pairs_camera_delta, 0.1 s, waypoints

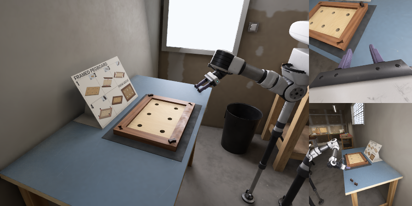R 298 -101 1282, -80 58 14, -19 -47 86, 52. Base. Camera 1407, 3 -88 -48

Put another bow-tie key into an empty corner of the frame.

position x=+13 y=-13 z=+26 rotation rx=+0.1 ry=-1.3 rz=-0.6 | base forward=-1 left=-1 turn_left=+0.0
